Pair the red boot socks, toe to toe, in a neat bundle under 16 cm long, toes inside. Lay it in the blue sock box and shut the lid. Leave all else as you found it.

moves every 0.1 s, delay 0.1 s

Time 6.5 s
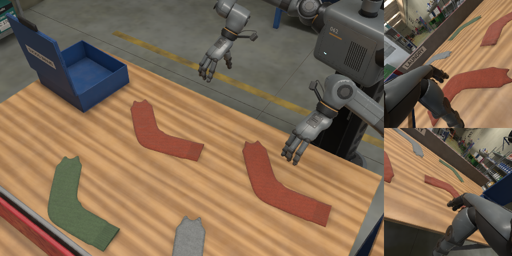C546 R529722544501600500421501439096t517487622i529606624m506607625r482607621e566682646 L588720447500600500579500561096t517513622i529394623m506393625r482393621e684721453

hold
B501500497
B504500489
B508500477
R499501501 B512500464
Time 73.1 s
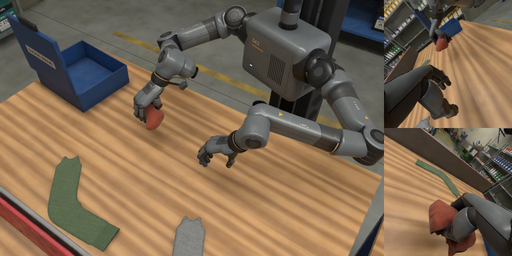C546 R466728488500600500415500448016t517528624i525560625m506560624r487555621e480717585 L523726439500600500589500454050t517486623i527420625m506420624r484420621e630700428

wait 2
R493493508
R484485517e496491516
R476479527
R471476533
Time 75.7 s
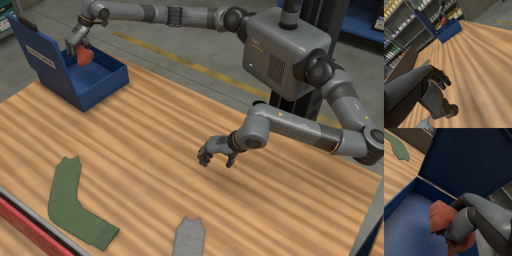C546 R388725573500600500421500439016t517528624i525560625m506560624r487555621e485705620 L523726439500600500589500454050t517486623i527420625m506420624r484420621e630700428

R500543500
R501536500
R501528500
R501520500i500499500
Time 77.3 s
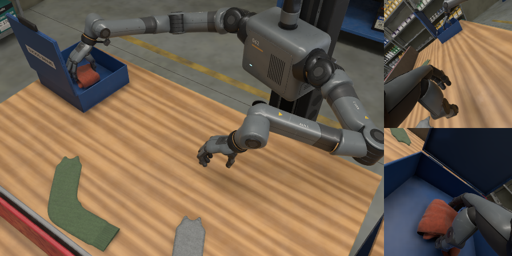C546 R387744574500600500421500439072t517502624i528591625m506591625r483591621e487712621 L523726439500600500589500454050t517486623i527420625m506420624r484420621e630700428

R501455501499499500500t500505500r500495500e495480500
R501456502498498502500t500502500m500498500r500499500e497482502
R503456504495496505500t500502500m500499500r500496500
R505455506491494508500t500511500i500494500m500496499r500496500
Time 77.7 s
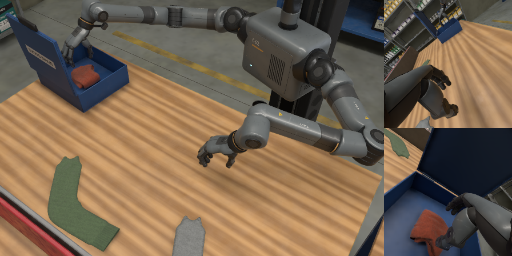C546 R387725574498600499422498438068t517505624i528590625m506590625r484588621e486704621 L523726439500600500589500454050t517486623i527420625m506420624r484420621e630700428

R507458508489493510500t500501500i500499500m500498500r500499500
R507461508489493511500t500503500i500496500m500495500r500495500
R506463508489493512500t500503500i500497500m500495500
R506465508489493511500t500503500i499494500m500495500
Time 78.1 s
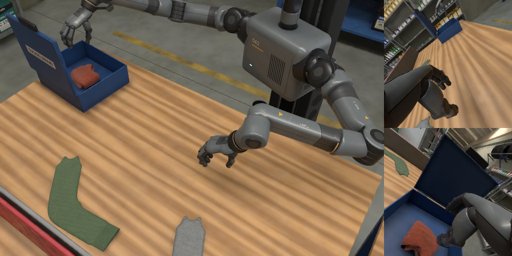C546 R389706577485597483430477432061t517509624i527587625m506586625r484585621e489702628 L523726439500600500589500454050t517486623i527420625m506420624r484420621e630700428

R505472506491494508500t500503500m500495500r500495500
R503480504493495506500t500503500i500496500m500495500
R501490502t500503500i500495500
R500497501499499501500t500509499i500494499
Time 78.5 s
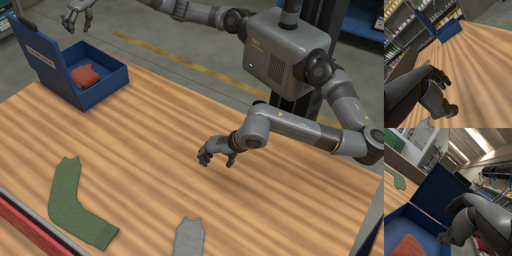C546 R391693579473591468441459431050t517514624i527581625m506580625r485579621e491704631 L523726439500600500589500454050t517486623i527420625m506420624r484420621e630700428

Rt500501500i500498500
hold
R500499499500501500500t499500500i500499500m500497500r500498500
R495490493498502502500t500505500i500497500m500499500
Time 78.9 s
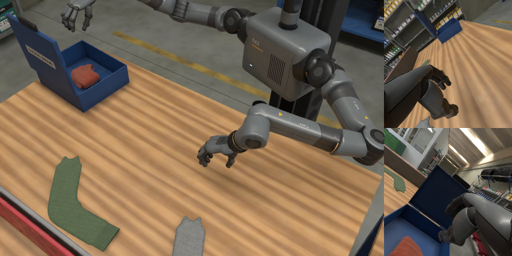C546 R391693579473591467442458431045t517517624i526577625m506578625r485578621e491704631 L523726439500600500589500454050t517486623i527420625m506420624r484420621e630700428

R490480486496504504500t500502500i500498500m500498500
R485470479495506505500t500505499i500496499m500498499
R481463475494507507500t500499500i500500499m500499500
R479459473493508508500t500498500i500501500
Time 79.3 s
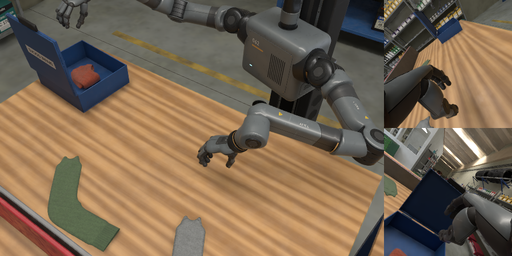C546 R387685574467588465440452436038t517521623i526574625m506575624r485576621e489701627 L523726439500600500589500454050t517486623i527420625m506420624r484420621e630700428

R479460472493508508500
R479460472493508508500
R479461472493508508500
R478465471493508507500
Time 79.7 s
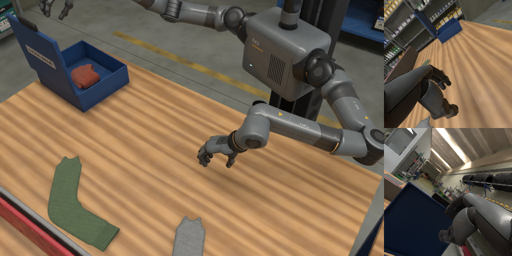C546 R377667562453579461440439448040t517519623i526575625m506575625r485576621e482695616 L523726439500600500589500454050t517486623i527420625m506420624r484420621e630700428

R477473470494507507500
R476490470496504505500
R477508472
R483521479
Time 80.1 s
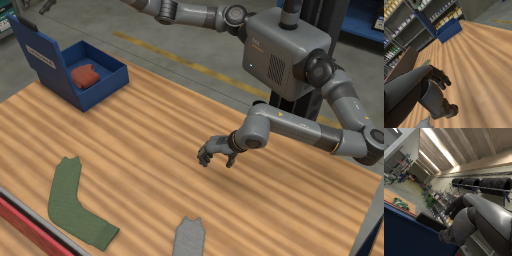C546 R367655549443572460441430459040t517519623i526575625m506575625r485576621e477689601 L523726439500600500589500454050t517486623i527420625m506420624r484420621e630700428

R491526489
R500523501
R507517510
R514510517
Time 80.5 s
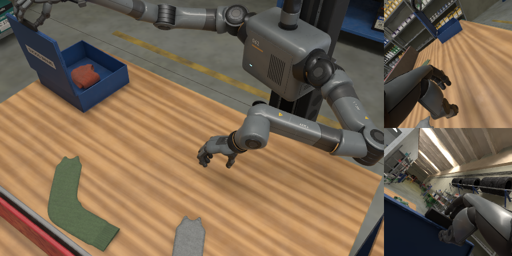C546 R362664543442571459442430459040t517519623i526575625m506576625r485576621e476693598 L523726439500600500589500454050t517486623i527420625m506420624r484420621e630700428

R517508522r500496499
R519508526m500495499
R521510529500500498500m500494499r501493499e515513538
R525514532e520513543
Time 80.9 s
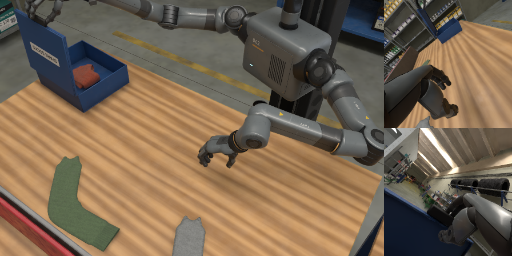C546 R370665552441570459443428460042t517519623i526575625m506578625r485579621e480699611 L523726439500600500589501454050t517486623i527420625m506420624r484420621e630700428

R527518535m500495499r501493500
R528522535
R527527533r501494501
R525532530501499497500 L499501499
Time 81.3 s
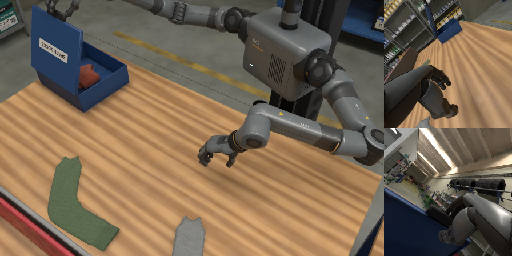C546 R383670568440569460443428461040t517519623i526575625m506574625r485576620e491706629 L523726439500600500589501454050t517486623i527420625m506420624r484420621e630700428

R524532530m500501500r500498500
R525530530m500502500r500503500
R525532530
R523536528m500501500r500503500 L500500500
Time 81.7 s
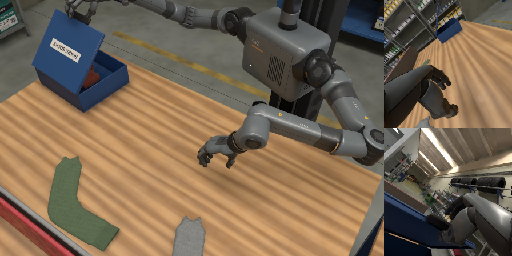C546 R394683581442570459442429460040t517518624i526575625m506574624r485572621e503718639 L523726439500600500589500454050t517486623i527420625m506420624r484420621e630700428

R519540525 L499500500
R516540520t500502500
R514538517
R512533513
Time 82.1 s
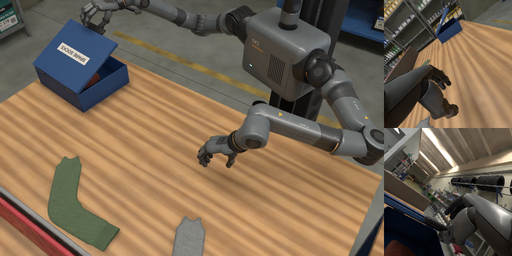C546 R403700591442570459442429460041t517517624i526575625m506574624r485575621e517730642 L523726439500600500589500454050t517486623i527420625m506420624r484420621e630700428

R508528509
R506525507t500502500
R505524506
R504519504
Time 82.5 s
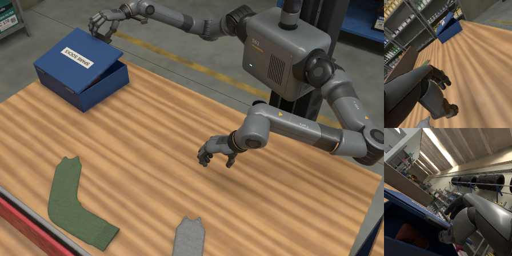C546 R407713596442571459442429460041t517518624i526575625m506574624r485575621e525737643 L523726439500600500589500454050t517486623i527420625m506420624r484420621e630700428

R503515503
R502513502t501503499
R501513502
R501513501
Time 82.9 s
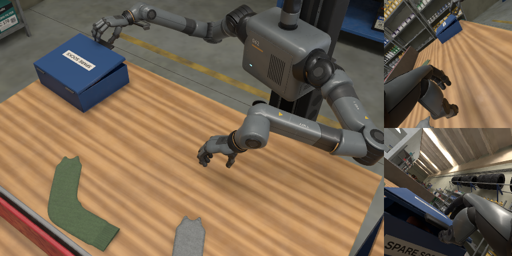C546 R408721597442571459442429460040t517518624i526575625m506574624r485575621e529739642 L523726439500600500589500454050t517486623i527420625m506420624r484420621e630700428

R502513501
R502512501t500501500
R502511501
R501506501
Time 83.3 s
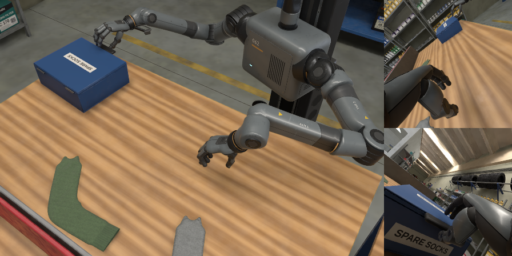C546 R408727598442571459442429460040t517519623i526575625m506574624r485575621e532741641 L523726439500600500589500454050t517486623i527420625m506420624r484420621e630700428

R500503501t499500500
hold
Rt500499500
R502499501t500496500i500503500m500504500r500503500
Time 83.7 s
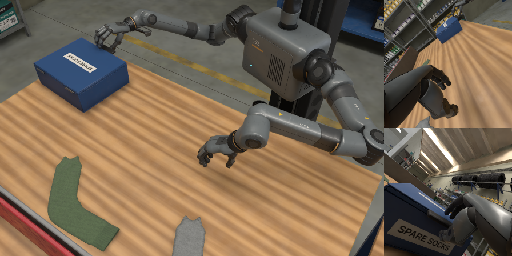C546 R408728598442571459442429460039t517520623i526575625m506574624r485575621e532741641 L523726439500600500589500454050t517486623i527420625m506420624r484420621e630700428

R507495508t500495500i500504500m500505500r500504500
R513491515t500497500i500502500m500503500r500502500
R516483519t500493500i501506500m500506500r499506500
R516474518t500497500i500502500m500502500r500503500
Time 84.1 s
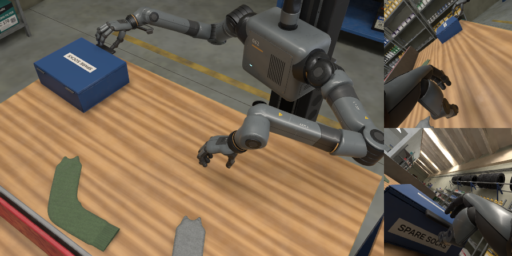C546 R411726601442571459442429460047t517515623i526578625m506579624r485578621e535741643 L523726439500600500589500454050t517486623i527420625m506420624r484420621e630700428

R513464515t500493500i501507500m500507500r499507500
R509457511t500498500i500502500m500502500r500502500
R506462508t500494500i501506500m500506500r499506500
R505474505t500490500i501510500m500510500r499510500
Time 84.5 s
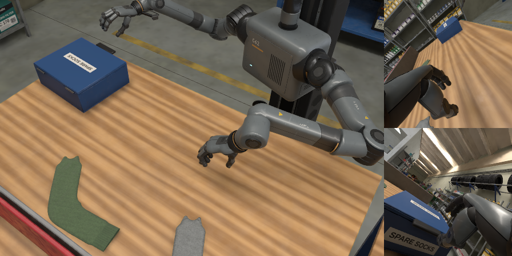C546 R417712608442571460442429460058t517509623i527584625m506584624r484584621e536736647 L523726439500600500589500454050t517486623i527420625m506420624r484420621e630700428

R503487503t500490500i501510500m500510500r499510500
R501496501
hold
hold
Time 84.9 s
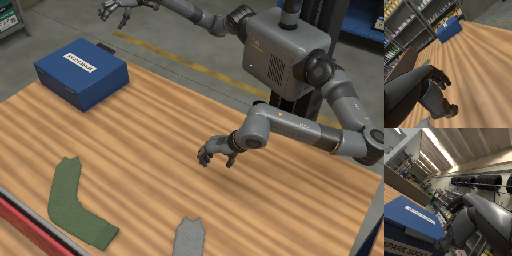C546 R419705610442571459442429460078t516500623i528594625m506594624r483594621e535734648 L523726439500600500589500454050t517486623i527420625m506420624r484420621e630700428

hold
hold
hold
hold
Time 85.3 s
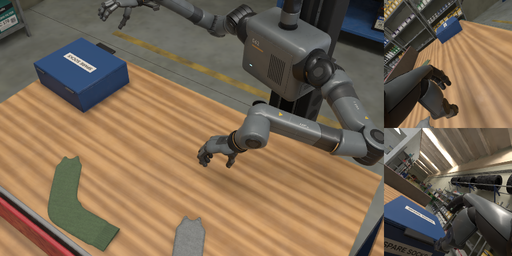C546 R419705610442571459442429460080t516499623i528595625m506595624r483595621e535734648 L523726439500600500589500454050t517486623i527420625m506420624r484420621e630700428

hold
hold
hold
hold
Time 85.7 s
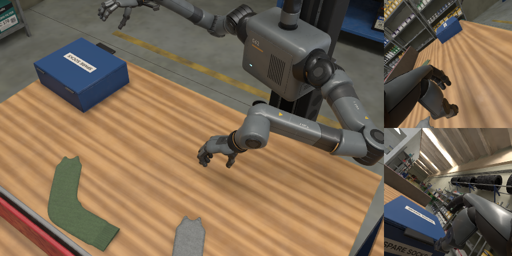C546 R419705610442571459442429460080t516499623i528595625m506595624r483595621e535734648 L523726439500600500589500454050t517486623i527420625m506420624r484420621e630700428

done
